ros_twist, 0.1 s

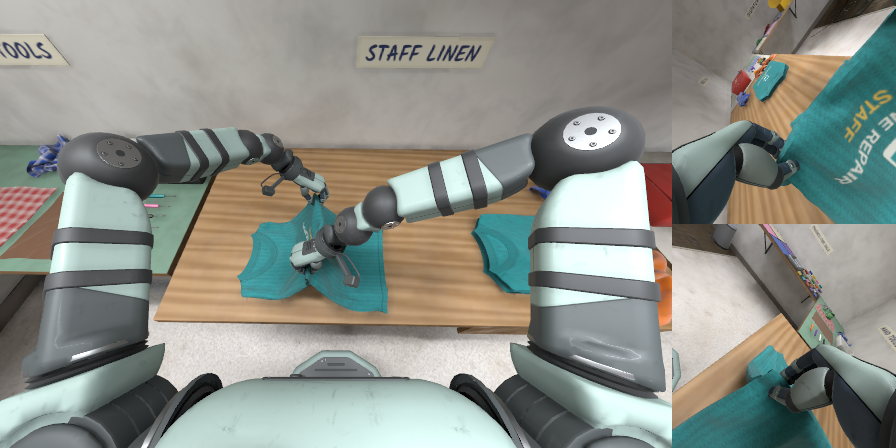R 347 66 976, 0 0 -100, 2 100 0, 3, tips 12 33 104, 14 49 106, 4 48 104, -11 45 103. L 563 62 974, 1 0 -100, 3 100 0, 3, tips 14 -35 103, 19 -51 105, 4 -50 104, -11 -48 103. Base. Head 0 55. Camera 128 1 1490, 57 0 -82, 0 -100 0

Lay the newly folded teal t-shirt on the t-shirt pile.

right_twist: {linear: {x: 0.003, y: 0.004, z: 0.082}, angular: {x: 0.00, y: 0.00, z: 0.00}}
right_gripper: {position: 0.000}
right_thumb: {thumb_x: 0.000, thumb_y: 0.000, thumb_z: 0.000}
right_index: {index_x: 0.000, index_y: 0.000, index_z: 0.000}
right_middle: {middle_x: 0.000, middle_y: 0.000, middle_z: 0.000}
right_ring: {ring_x: 0.000, ring_y: 0.000, ring_z: 0.000}
left_twist: {linear: {x: 0.007, y: 0.006, z: 0.080}, angular: {x: 0.00, y: 0.00, z: 0.00}}
left_gripper: {position: 0.000}
left_thumb: {thumb_x: 0.000, thumb_y: 0.000, thumb_z: 0.000}
left_index: {index_x: 0.000, index_y: 0.000, index_z: 0.000}
left_middle: {middle_x: 0.000, middle_y: 0.000, middle_z: 0.000}
left_ring: {ring_x: 0.000, ring_y: 0.000, ring_z: 0.000}
cmd_vel: {linear: {x: 0.000, y: 0.000}, angular: {z: 0.00}}
head: {pan: 0.00, tilt: 0.00}
